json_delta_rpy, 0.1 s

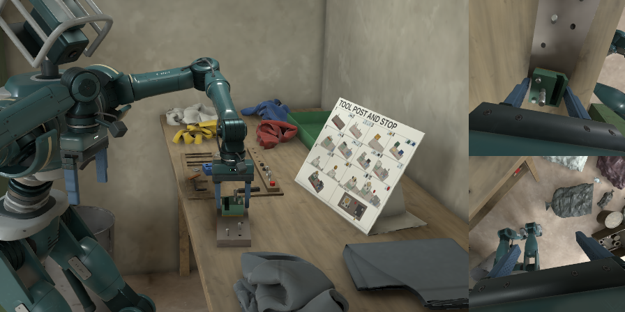R 290 -331 1059, 0 0 -100, 0 -100 0, 110. L 466 136 848, 0 0 -100, -96 -28 0, 68. Base. Camera 857 -1369 1519, -24 92 -32, 97 25 0

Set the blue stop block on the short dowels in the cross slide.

{"left": {"position": {"x": -0.5, "y": -0.3, "z": 6.4}, "grip": 0.66}}
